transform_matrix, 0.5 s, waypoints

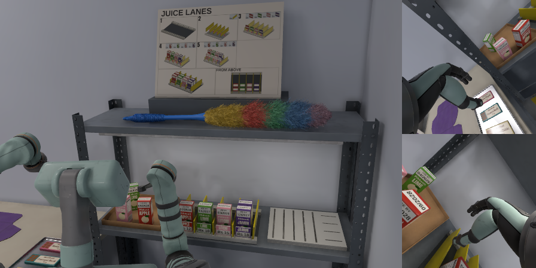R 600 -148 132, 43 -11 -90, 90 3 42, 63, tips 13 1 105, 18 77 105, 4 77 105. L 491 209 187, 0 0 -100, -99 13 0, 48, tips 12 -9 104, 17 -70 105, 4 -70 105. Base. Camera -478 -273 648, 96 1 -29, -1 -100 -4
right matrix: 0.020 0.905 0.425 0.600 0.994 0.030 -0.109 -0.148 -0.111 0.425 -0.898 0.132; gripper: 0.063; thumb: 0.013 0.001 0.105; index: 0.018 0.077 0.105; middle: 0.004 0.077 0.105
left matrix: -0.126 -0.992 -0.003 0.491 -0.992 0.126 0.001 0.209 -0.001 0.003 -1.000 0.187; gripper: 0.048; thumb: 0.012 -0.009 0.104; index: 0.017 -0.070 0.105; middle: 0.004 -0.070 0.105
base: 0.000 0.000 0.000

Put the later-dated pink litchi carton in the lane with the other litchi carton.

right matrix: -0.471 0.776 0.420 0.608 0.808 0.570 -0.146 -0.060 -0.353 0.270 -0.896 0.129; gripper: 0.064; index: 0.018 0.078 0.105; middle: 0.004 0.078 0.105
left matrix: -0.126 -0.992 -0.004 0.492 -0.992 0.126 0.000 0.209 0.000 0.004 -1.000 0.187
